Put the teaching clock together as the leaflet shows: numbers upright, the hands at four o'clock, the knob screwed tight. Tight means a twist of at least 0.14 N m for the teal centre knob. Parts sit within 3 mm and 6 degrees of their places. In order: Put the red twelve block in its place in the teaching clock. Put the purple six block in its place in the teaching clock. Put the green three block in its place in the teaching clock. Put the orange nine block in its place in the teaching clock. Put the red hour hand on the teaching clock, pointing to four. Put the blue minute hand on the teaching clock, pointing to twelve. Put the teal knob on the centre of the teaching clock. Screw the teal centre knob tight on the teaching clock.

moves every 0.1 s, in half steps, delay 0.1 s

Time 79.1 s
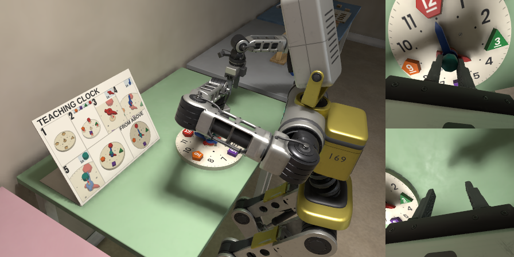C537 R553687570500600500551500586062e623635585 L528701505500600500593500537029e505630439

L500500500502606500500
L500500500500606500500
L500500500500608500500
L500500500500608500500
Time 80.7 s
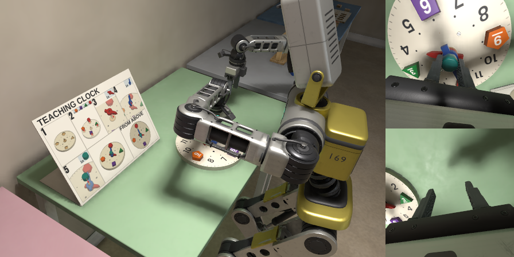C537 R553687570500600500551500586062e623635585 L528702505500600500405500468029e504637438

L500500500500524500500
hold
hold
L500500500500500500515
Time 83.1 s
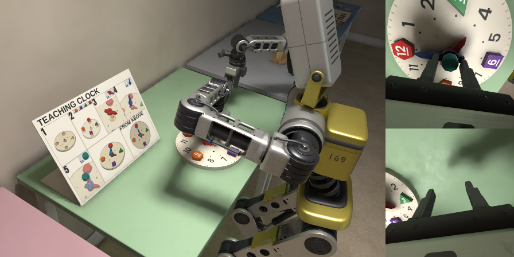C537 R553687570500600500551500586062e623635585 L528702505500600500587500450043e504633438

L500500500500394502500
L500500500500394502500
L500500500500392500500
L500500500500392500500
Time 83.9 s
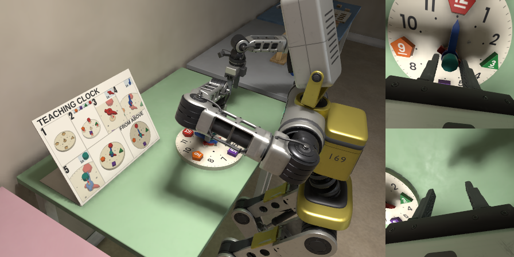C537 R552687570500600500551500586062e623635585 L528702505500600500537500593043e505628439

L500502500500428500500
L500500500500454500482
L500500500500478500500
hold
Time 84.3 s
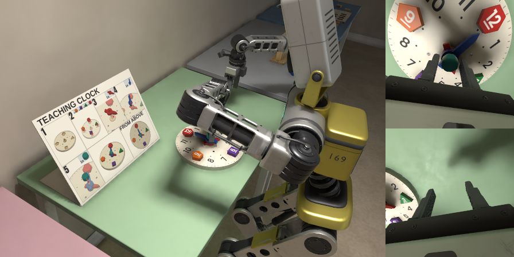C537 R552687570500600500551500586062e623635585 L528702505500600500490500600029e506626439

hold
L500500500500504500500
L500500500500520500500
L500500500500540500500
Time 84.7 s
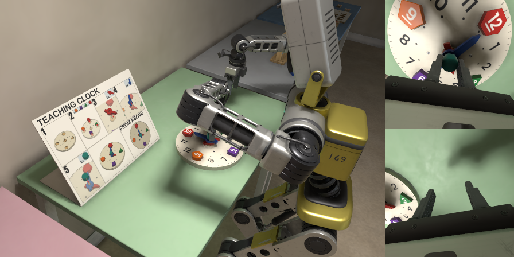C537 R553687570500600500551500586062e623635585 L528702505500600500492500600029e506626439

L500500500500570500500
L500500500500596500500
L500500500500606500500
L500500500500608500500
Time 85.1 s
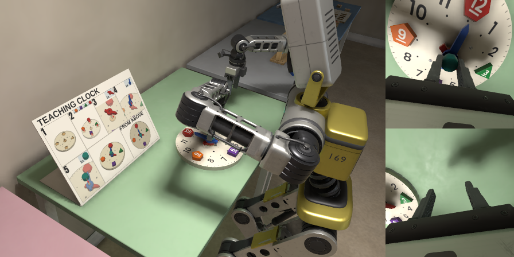C537 R552687570500600500551500586062e623635585 L528702505500600500548500588029e505629439

L500500500500610500500
L500500500500610500500
L500500500500610500500
L500500500500610500500
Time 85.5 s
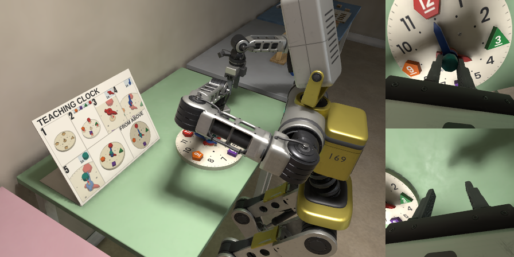C537 R552687570500600500551500586062e623635585 L528702505500600500594500534029e505631439

L500500500500608500500
L500500500500608500500
L500500500500610500500
L500500500500610500500
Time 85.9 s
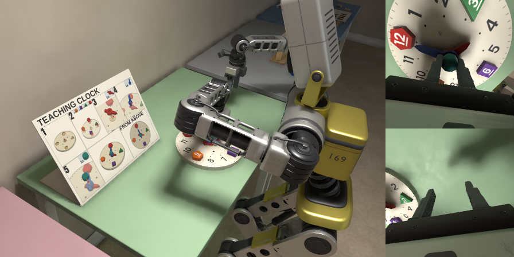C537 R553687570500600500551500586062e623635585 L528702505500600500589500454029e504633438

L500500500500610500500
L500500500500610498500
L500500500500610498500e500500500
L500500500500608500500
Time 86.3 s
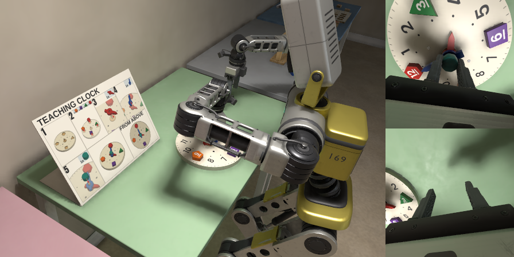C537 R553687570500600500551500586062e623635585 L528702505500600500526500403029e504635438

L500500500500606500500
L500500500500602500500
L500500500500582500500
L500500500500558500500
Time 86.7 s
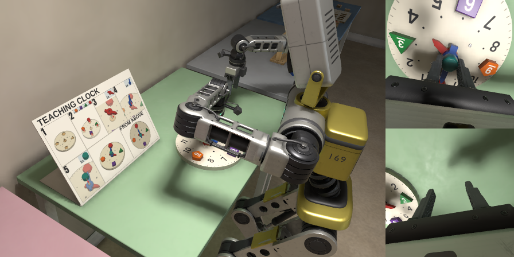C537 R552687570500600500551500586062e623635585 L528702505500600500449500414029e504636438

L500500500500544500500
L500500500500536500500
L500500500500534500500
L500500500500534500500
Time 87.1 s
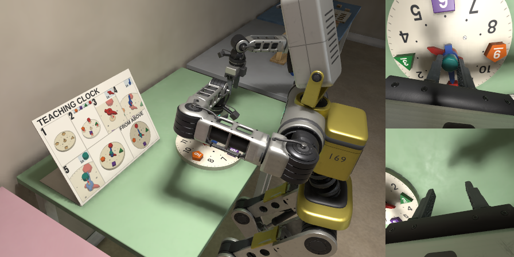C537 R552687570500600500551500586062e623635585 L528702505500600500422500437029e504637438

L500500500500530500500
L500500500500526500500
L500500500500518500504
hold
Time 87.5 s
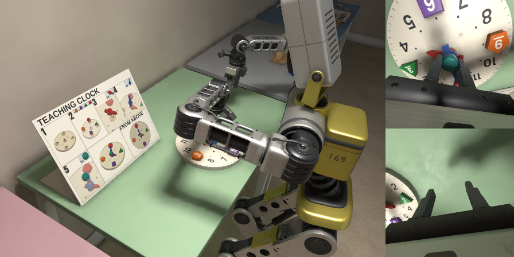C537 R553687570500600500551500586062e623635585 L528702505500600500410500457031e504637438

hold
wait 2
L500500500500502500532
hold
hold
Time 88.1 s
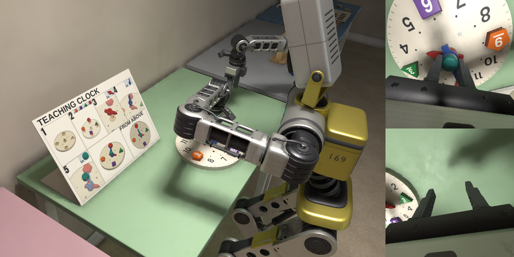C537 R553687570500600500551500586062e623635585 L528702505500600500410500457035e504637438

hold
L500490500
L500472500
L500442500
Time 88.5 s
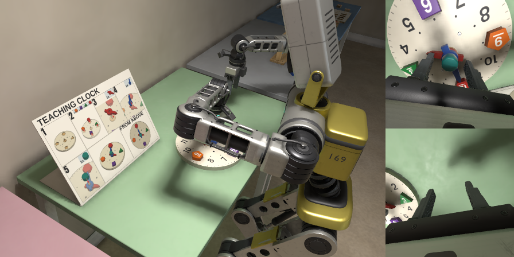C537 R552687570500600500551500586062e623635585 L528701505500600500409500458062e504636438

L498408500
L500392500
L500394500
L500414500
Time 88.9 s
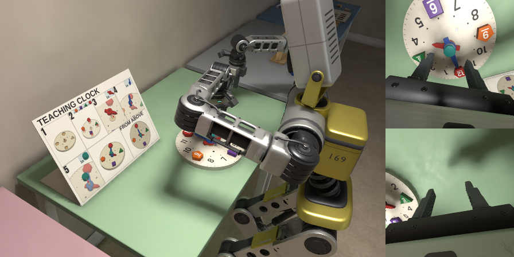C537 R553687570500600500551500586062e623635585 L528684505500600500409500458062e504628437

L500442500
L500470500
hold
hold
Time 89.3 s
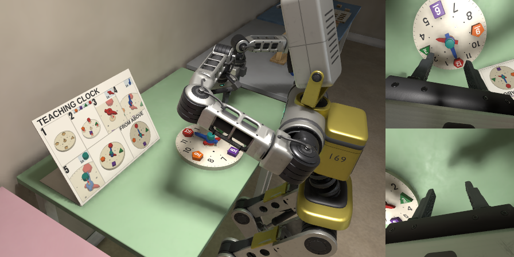C537 R553687570500600500551500586062e623635585 L528670505500600500409500458062e506621436

L500500500
hold
hold
hold
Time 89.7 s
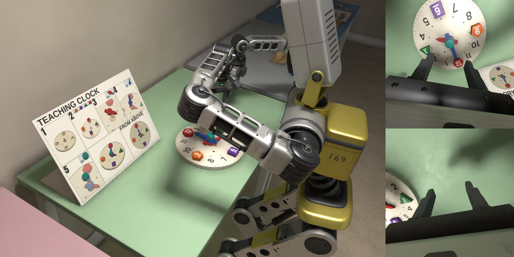C537 R553687570500600500551500586062e623635585 L528670505500600500409500458062e506621436

hold
hold
hold
hold
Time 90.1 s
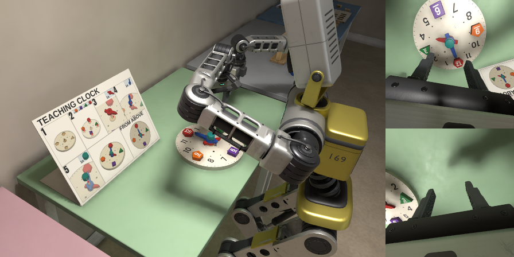C537 R553687570500600500551500586062e623635585 L528670505500600500409500458062e506621436

done
